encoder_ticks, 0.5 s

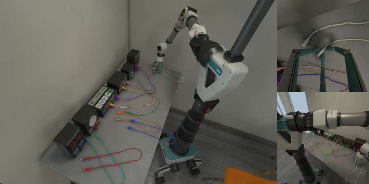R joints 54 108 -128 87 -42 20 21, 75 -686 16, 6 0 -100, -15 99 -1, 24, tips 0 -19 199, 16 10 200, -16 9 200. Torso joints 479. Base. Camera 576 498 1029, -18 -66 -73, -98 22 4
2660,3279,589,3033,1565,2274,2283,24,0,-19,199,16,10,200,-16,9,200,479,0,0,2048

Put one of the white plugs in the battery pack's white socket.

2661,3273,582,3030,1568,2269,2283,14,0,-13,199,11,6,200,-11,6,200,479,0,0,2048
